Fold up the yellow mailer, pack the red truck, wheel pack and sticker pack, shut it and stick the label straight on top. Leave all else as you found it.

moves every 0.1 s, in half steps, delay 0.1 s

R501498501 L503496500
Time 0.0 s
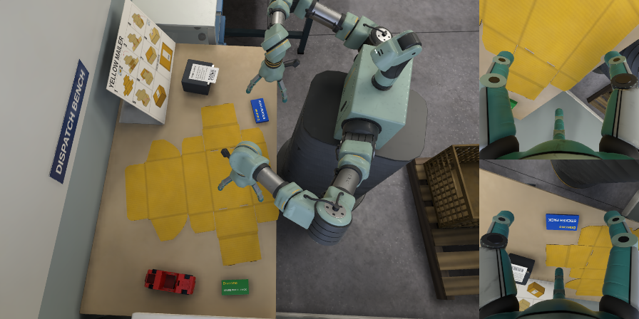C569 R534778429500600500472500404142t500418647i571541647m429541647e550733496 L509779333500600500527500596142t500582647i571459647m429459647e559704286

hold
hold
L503498503
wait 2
R504498501
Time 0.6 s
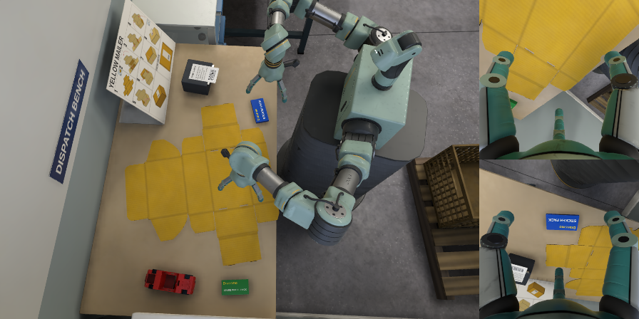C569 R534778429500600500472500404142t500418647i571541647m429541647e550733496 L509779333500600500527500596142t500582647i571459647m429459647e559704286

hold
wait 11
L503496500
L503496497501498501500
L501494493501494501500
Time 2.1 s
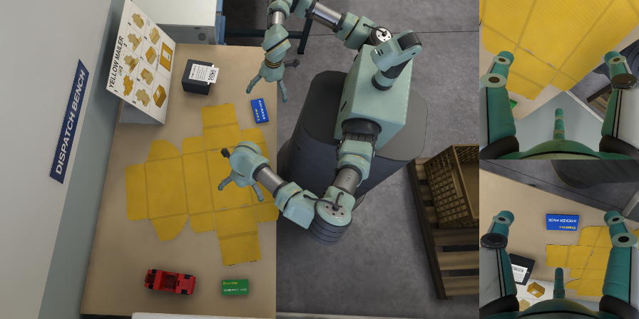C569 R534778429500600500472500404142t500418647i571541647m429541647e550733496 L509779333500600500527500596142t500582647i571459647m429459647e559704286

L498492487502490504500
L496490480503486506500
L493488475505480507500e518508484
L493486469507476507500e523510481
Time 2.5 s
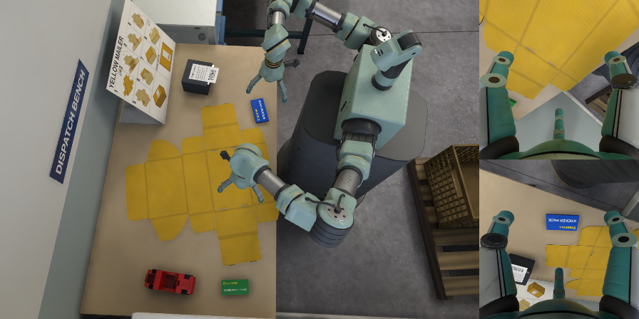C569 R534778429500600500472500404142t500418647i571541647m429541647e550733496 L509778331499600501523499597142t500582647i571459647m429459647e561705285

L490486464509472508500e527512476
L491486459512468508500e531518472
L490488455513464509500e534524469
L490490452516462509500e537530466
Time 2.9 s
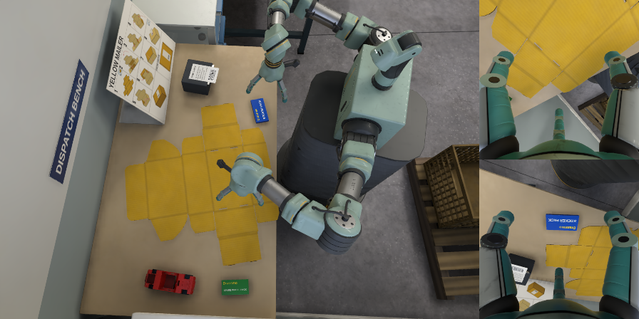C569 R534778429500600500472500404142t500418647i571541647m429541647e550733496 L507776326494600506509495599142t500582647i571459647m429459647e566707280

L490492449516458509500
L490496449519458509500
L488498451520456508500
L487504455524456506500
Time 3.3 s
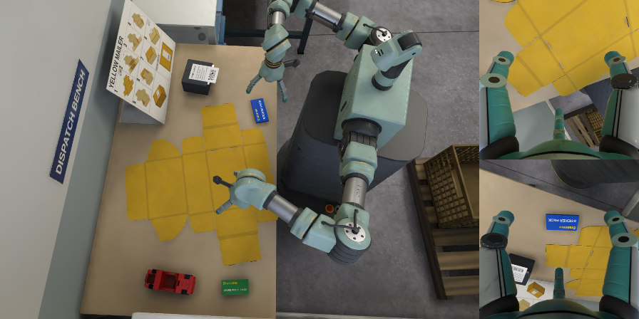C569 R534778429500600500472500404142t500418647i571541647m429541647e550733496 L504775318487598513487485598142t500582647i571459647m429459647e573713274

L486508460526454505500
L483514465527454503500
L479516473528456502500e512568475
L475520480530458500500e503576479
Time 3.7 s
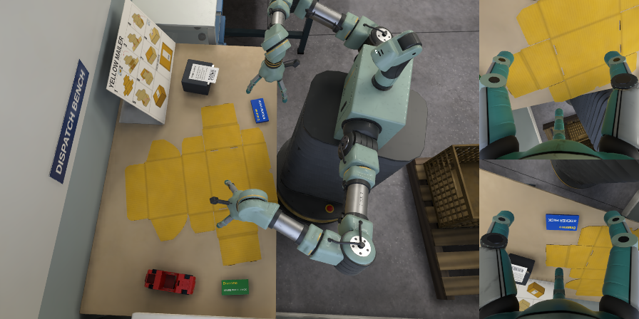C569 R534778429500600500472500404142t500418647i571541647m429541647e550733496 L502777311479595522464471589142t500582647i571459647m429459647e578722269

L471522490531460499500e495582482
L467524500531462499500e487578488
L464522510530466497500e477580492
L458520521528468496500e466578498
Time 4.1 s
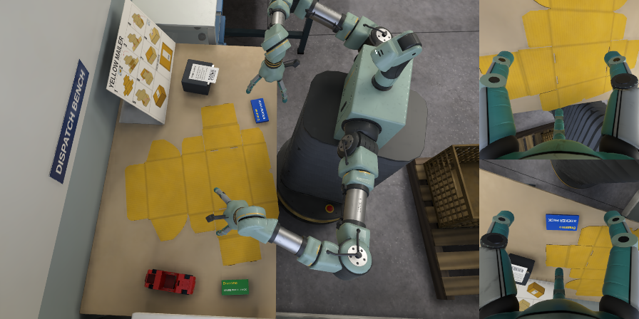C569 R534778429500600500472500404142t500418647i571541647m429541647e550734496 L497780309473590533445457572142t500582647i571459647m429459647e579734265

L455518531530470495500e456572503
L452514540528474493500
L448508547525476493500
L447500552522478493500e440546521
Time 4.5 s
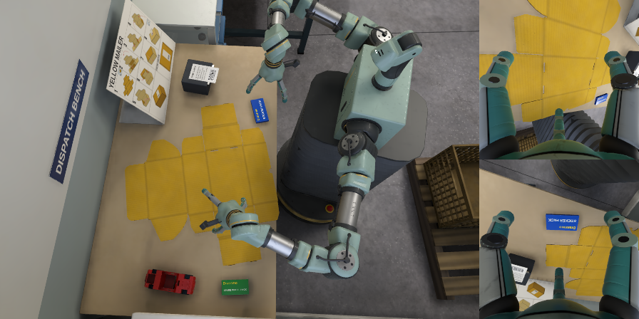C569 R534778429500600500472500404142t500418647i571541647m429541647e550733496 L489784313469585543433448553142t500582647i571459647m429459647e574745266

Re500498497 L446492559520480494500e437536527
L446486562518482495500e436524528
Re500500497 L446478564515486495500e435514532
L447472566513486495500e435508532
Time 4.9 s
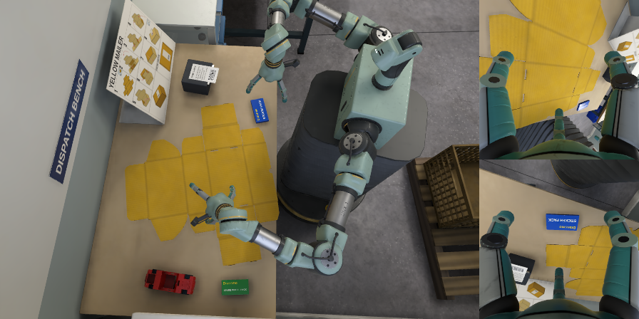C569 R534778429500600500472500404142t500418647i571541647m429541647e550733496 L480784321467581549426446539142t500582647i571459647m429459647e565751269

L450466563508488497500e438498532
L456462560507488498500e442490533
Re500498500 L458458557506488500500e446482535
L462458552504488498500e452478534
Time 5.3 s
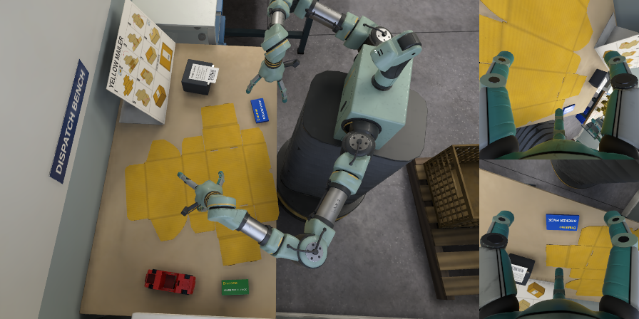C569 R534778429500600500472500404142t500418647i571541647m429541647e550733496 L471780331465578552422445530142t500582647i571459647m429459647e554752274

L465456547503490500500e456476533
L470456541501490501500e460470531
L475458536501492501500e467472527
L479460532500492500500e471474525
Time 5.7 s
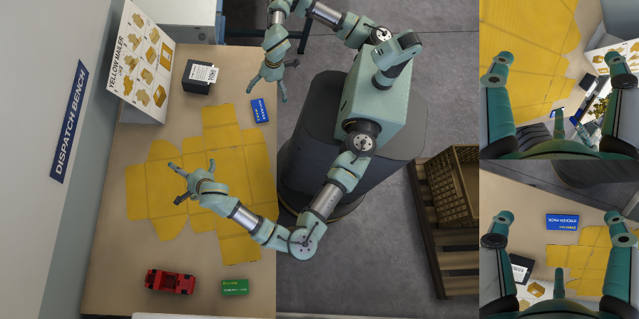C569 R534778429500600500472500404142t500418647i571541647m429541647e550733496 L464773339462577551420445524142t500582647i571459647m429459647e547748279

L481460526499492501500e471476525
L485466522499494501500e478474521
L488472519499494501500e485476516
L492476514
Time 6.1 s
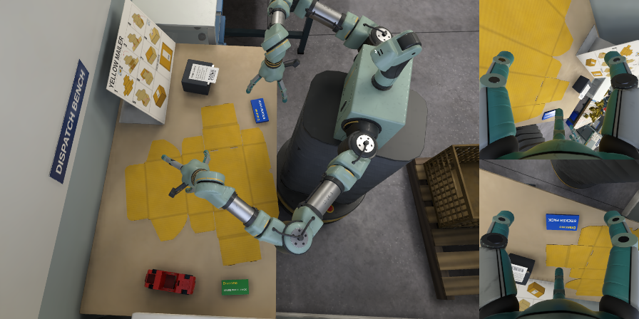C569 R534778429500600500472500404142t500418647i571541647m429541647e550733496 L461768343460577549419445521142t500582647i571459647m429459647e543743282

L496482510
L499488507
hold
hold
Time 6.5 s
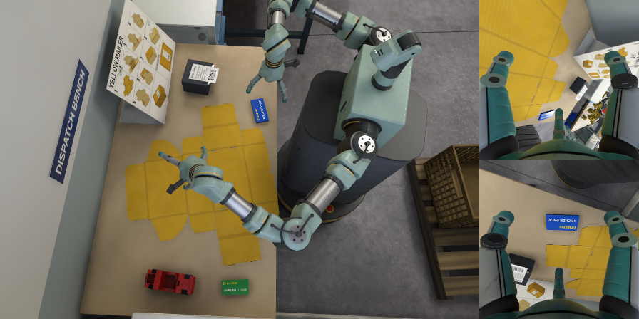C569 R534778429500600500472500404142t500418647i571541647m429541647e550733496 L459765345459577548419445519142t500582647i571459647m429459647e542741284

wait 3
L504494501
L506492503
hold
L506494503
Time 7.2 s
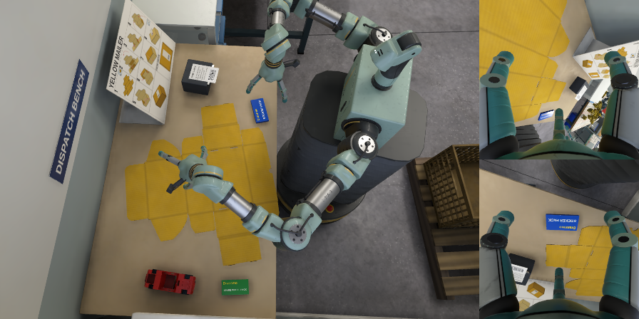C569 R534778429500600500472500404142t500418647i571541647m429541647e550733496 L459764345459577548419445519142t500582647i571459647m429459647e542740284

hold
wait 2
R482490519503486503500t500505500i496498500m504498500 L497498506496498502500t500495500i495503500m505503500
R465484535509470505500t500512500i490494500m510494500 L493500510493496502500t500488500i489506500m511506500
R445478550512458508500i490494500m510494500 L491502516492494500500t500488500i490506500m510506500
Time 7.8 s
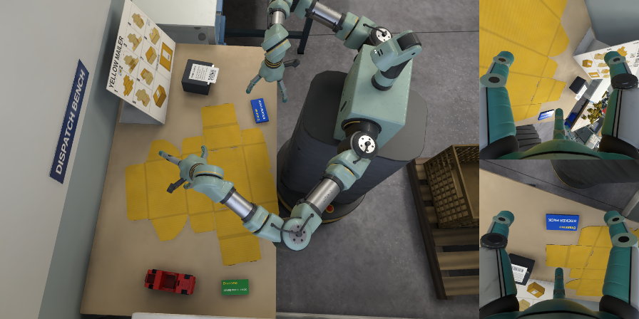C569 R534778429500600500473500404142t500419647i570540647m430540647e551732496 L459764345459577548419445519142t500581647i570460647m430460647e542740284

R441478555514454508500t500509499i491495499m509495499 L489504517490494499500t500490500i491505500m509505500
R440478556514454508500t500506500i491495500m509495500 L489504517490494499500t500494500i490506500m509506500
R440476556514454508500t500505500i490495500m510495500 L488504516489494500500t500495500i490506500m510506500
R440476556513454509500t500506500i490494500m510494500 L489502517489494500500t500495500i491505500m510505500
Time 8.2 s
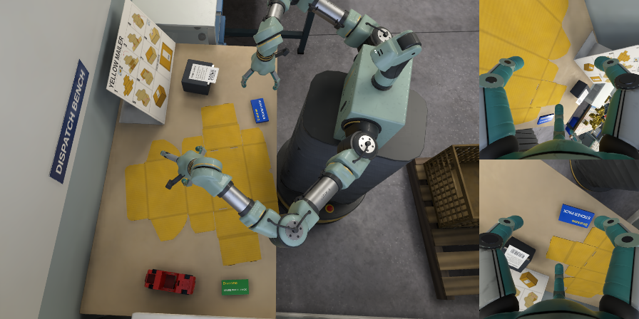C569 R524775438496600507497506400117t500433647i557533647m443533647e554725498 L457765348458580543418446519116t500567647i557467647m443467647e539739286

R441476557513454509500t500507500i490494500m510494500 L489504517489494500500t500494500i490505500m510505500
R441478557513454509500t500508500i490494500m510494500 L489504517489494500500t500493500i490506500m510506500
R441478557514452508500t500508500i490494500m510494500 L489504517489496500500t500492500i490506500m510506500
R441478555514452508500t500508500i490494496m510494496 L488502516490496499500t500491500i490506496m510506496
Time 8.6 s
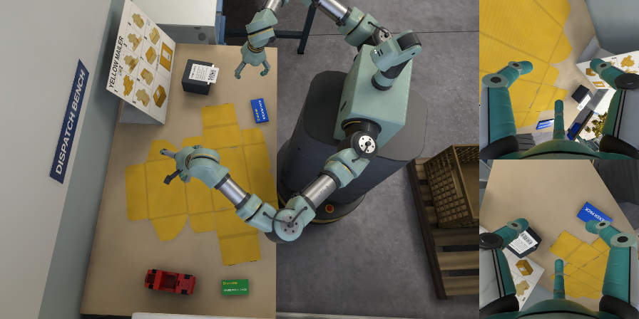C569 R514772447489599512522514403093t500441647i545526647m455526647e557719500 L455767350456582536417447520093t500560647i545474647m455474647e536738290

R441476555514452508500t500508500i491495493m509494493 L488502516490496499500t500491500i491505493m509505493
R441476557513454509500t500509500i496497496m504497496 L488504516490494499500t500491500i495503496m505503496
R441476557513454509500t500511497i497498496m503499496 L489504517489494500500t500490497i497502496m503502496
R441478557513454509500t500511493m501500498 L489504517489494500500t500491494i500500499m500500499
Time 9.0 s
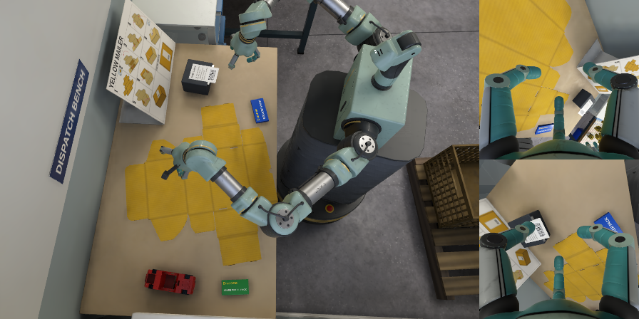C569 R504768455481597515546522414069t500451647i534520641m466519641e559716501 L452768352456585531416449521069t500549647i534480642m466480642e533736293

R441478557514454508500t500504500i492496497m508496497 L489502517489494500500t500495499i493504496m507504496
R441478557514454508500t500501499i500500499m500500499 L489504517490494499500t500498498i500500499m500500499
R441476557513454509500t500502497i501501500 L488504516490494499500t500496499i497502499m503502499
R441478557513452509500t500503496 L489504517490494499500t500489497i492505498m508505498
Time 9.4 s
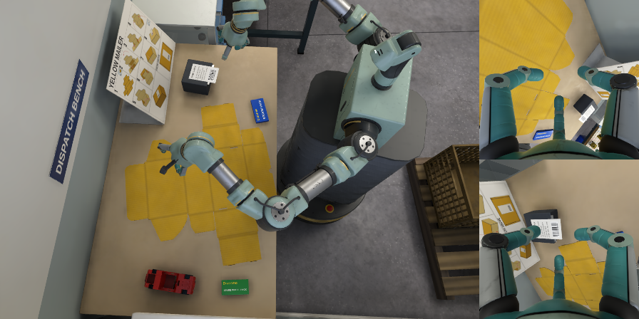C569 R493765464473595516565531430057t500459644i530517639m470517639e561714503 L450769354455586524416451521057t500541644i530483639m470483639e530735297

R441478557513452509500t500502497 L488504516489494500500t500498497i502499500m498499500
R441478557513452509500 L489502517489496500500m496498501
R441478557513454509500 L488502516489496500500
R441478557513454509500 L488502516489496500500i503498501
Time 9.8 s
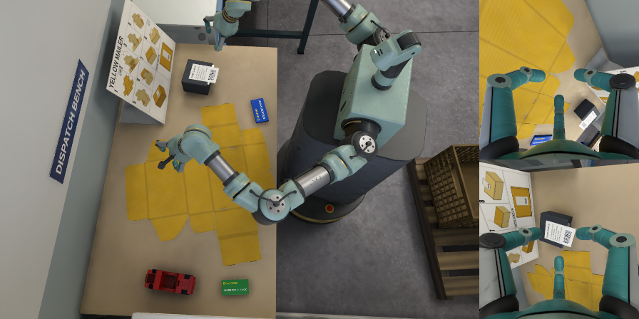C569 R483762473464592515579538452059t500462640i532519639m467519639e562715505 L448770357455588518415452521053t500536640i530483639m470483639e527733302

R444478555513456509500 L489504517490494499500t500501500
R461484540510468507500 L493502513
hold
R496494507
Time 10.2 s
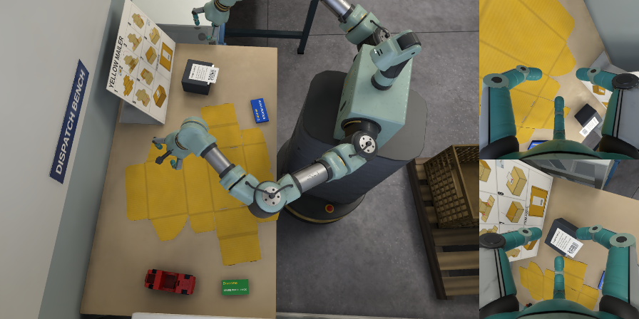C569 R473759482457590511586544475059t500462640i532519639m467519639e562716505 L445771359455589512414454522059t500538640i533481639m468482640e525732307

R501496501501498501500
hold
hold
hold
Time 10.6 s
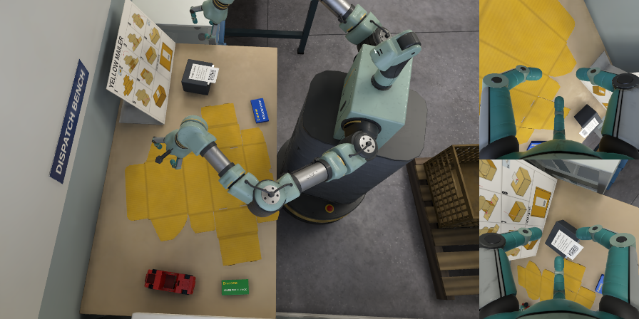C569 R472758483456589511587545479059t500462640i532519639m467519639e562716505 L445771359455589511414454521059t500538640i533481640m468482640e524731307

hold
hold
R507496501
hold
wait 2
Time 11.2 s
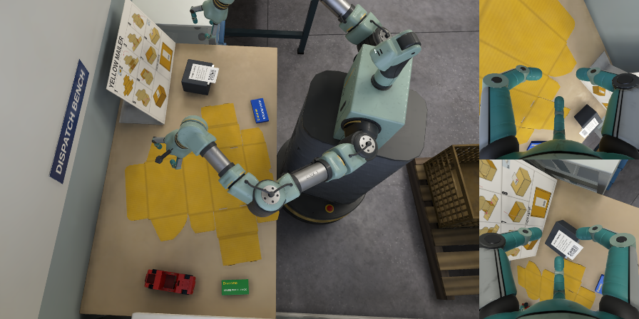C569 R472758483456589511587545479059t500462640i532519639m467519639e562716506 L445771359456589511414454521059t500538640i533481640m468482640e524731307

hold
B499500504
B498502515
B496504532
B493505549
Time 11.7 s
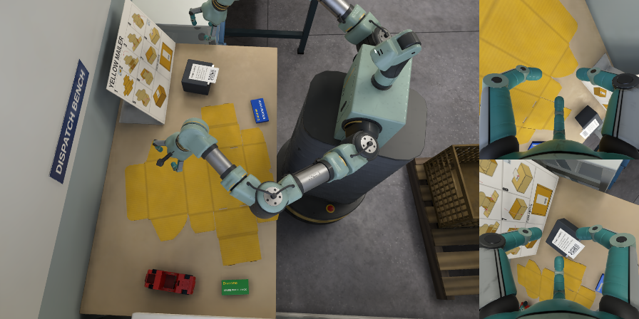C569 R471758479456589510587545481059t500462640i532519639m467519639e561716505 L447771355455589510413454519059t500538640i533481640m468482640e526731305

B491506562
B490507571
B490508574
B489507573
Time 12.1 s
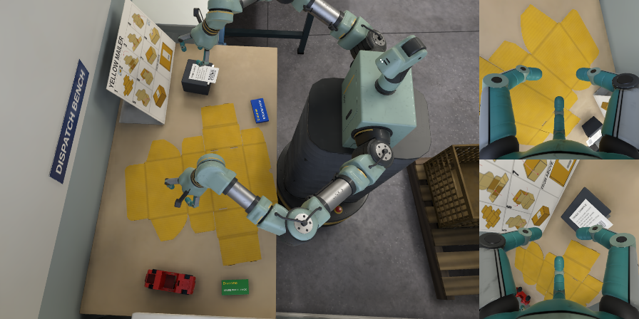C569 R463758446455589502589545496059t500462640i532519639m467519639e548716490 L461771320454589502411454504059t500538640i533481640m468482640e545731287

B490507567
B492506556
L503494506499500501500 B495504541
B497502523
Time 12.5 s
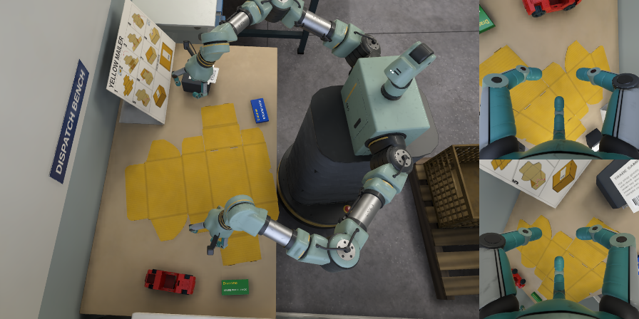C569 R461758414455589495588545512059t500462640i532519639m467519639e536716470 L481771289454589494412454488059t500538640i533481640m468482640e571731271

hold
hold
hold
L503498500
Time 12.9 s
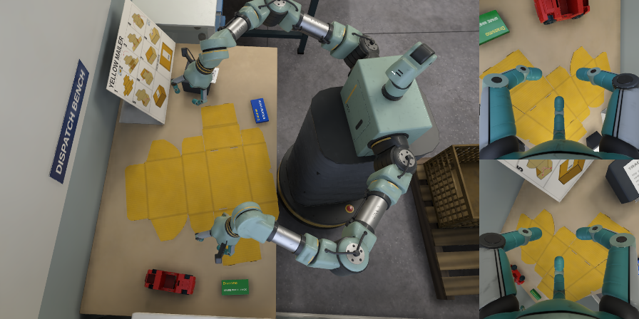C569 R460758410455589493588545514059t500462640i532519639m467519639e534716465 L484771285454589492412454486059t500538640i533481640m468482640e577731268

hold
hold
hold
hold
hold
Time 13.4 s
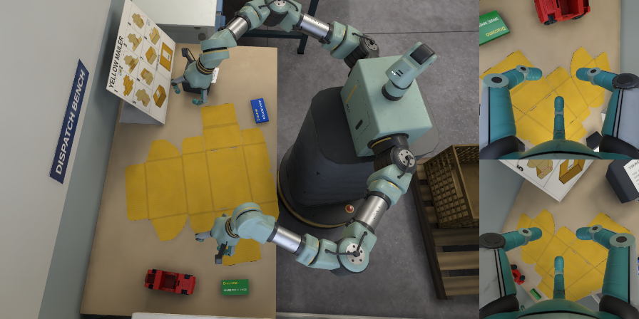C569 R460758409455589493588545514059t500462640i532519639m467519639e534716465 L484771285454589493413454486059t500538640i533481640m468482640e577732268

R503506503e497512494 L503504503e493510505
R503518503e497524494 L504518501e493522505
R503536503e497542494 L504536501e494540503
R503554503e496556496 L501552501e494554503
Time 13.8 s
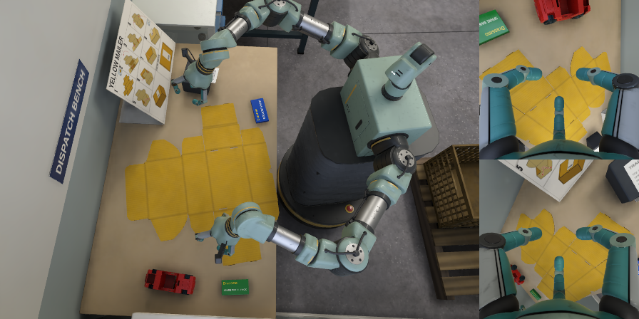C569 R460759409455589493588545514059t500462640i532519639m467519639e534717466 L484772285454589493412454486059t500538640i533481640m468482640e577733268

R503562503e496564496 L501560501e494560503
R503562503e496566496 L500560503e493562505
R503560503e497564494 L503558503e494562503
R503558503e497564494 L503556503e493562505
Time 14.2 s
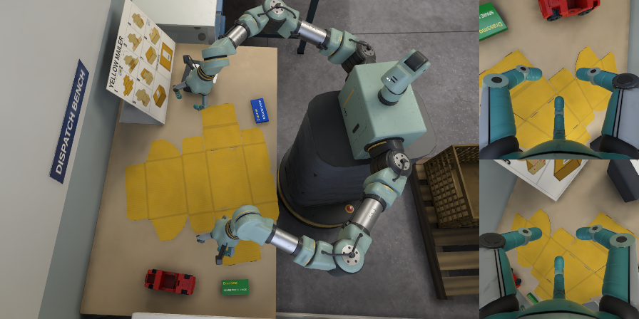C569 R460769409455589493588545514059t500462640i532519639m467519639e533726466 L484782285454589493412454486059t500538640i533481640m468482640e577741268

R501554501e498562493 L503554503e493560505
R501554501e497562492 L501554501e493560505
R501554501e495562493 L501554501e493560505
R503552503e497560494 L501552501e493558505
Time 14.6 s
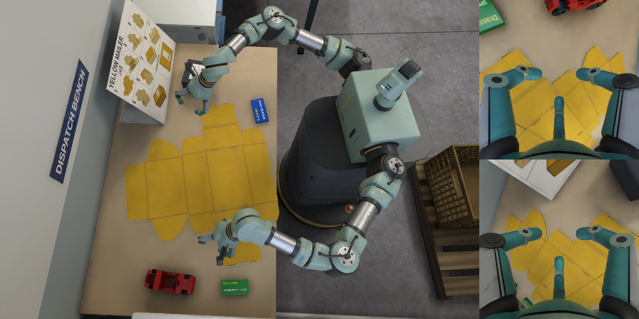C569 R460778409455589493588545514059t500462640i532519639m467519639e533736466 L484792285454589493412454486059t500538640i533481640m468482640e577751268

R503550503e497558494 L503550503e493556505
R503542503e500552492 L503540503e495550506
R503526503e500540492 L503526503e493538507
hold
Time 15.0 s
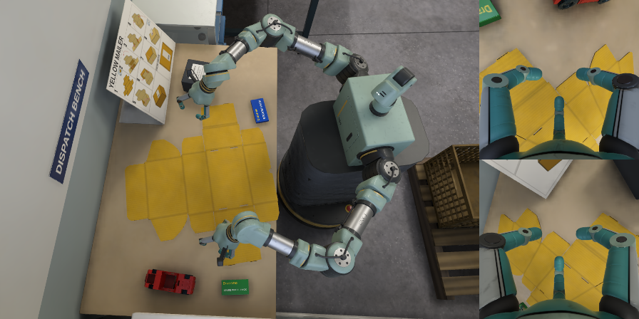C569 R460787409455589493588545514059t500462640i532519639m467519639e533745466 L484800285454589493412454486059t500538640i533481640m468482640e577760268

hold
hold
hold
hold
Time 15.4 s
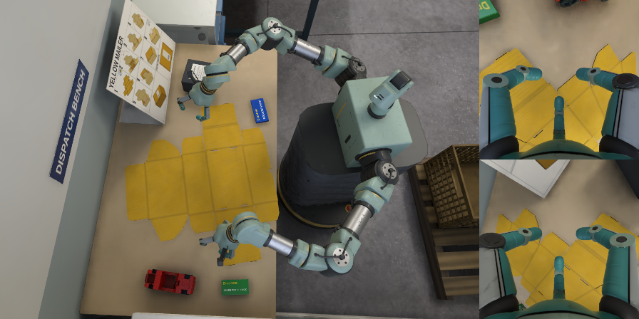C569 R460788409455589493588545514059t500462640i532519639m467519639e534747465 L484802285454589493413454486059t500538640i533481640m468482640e577762268

R500538500 L483516506
R499574499 L468536511501500499500
R497604497 L467556513
R496608499 L479562508
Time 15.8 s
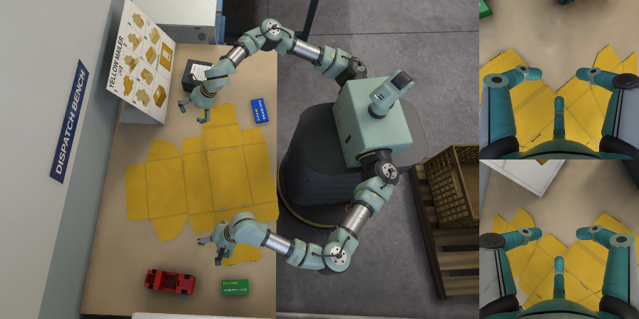C569 R460795409455589493588545514059t500462640i532519639m467519639e533749466 L481805286455589493412454486059t500538640i533481640m468482640e575763269

R499596499 L494544503
R503580500
R504552501499500501500 L504504501
hold
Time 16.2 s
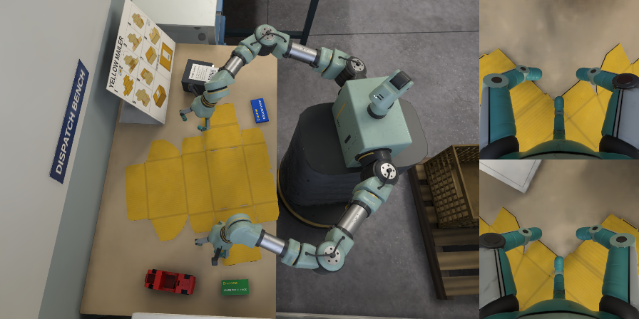C569 R459810409455589493588545514059t500462640i532519639m467519639e530758468 L479813286455589493412455486059t500538640i533481640m468482640e573767270

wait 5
L501496501
hold
hold
R503502500 L501500499
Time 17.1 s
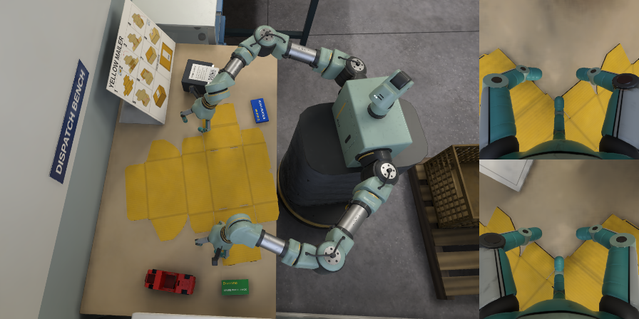C569 R460813409455589493588546514059t500462640i532519639m467519639e530761469 L479813286455589493412454486059t500538640i533481640m468482640e573768270

R501508496 L501506496
R503512494 L503510494
R504512496 L506510497
R506508500
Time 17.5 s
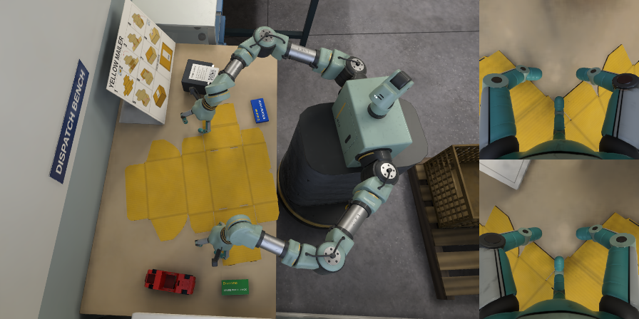C569 R460814408455589493588545514059t500462640i532519639m467519639e530761468 L479814285455589493412454486059t500538640i533481640m468482640e573768269

R509504502 L509500502
R521502506 L520498505
R543502510 L544498508
R566502512 L566500512
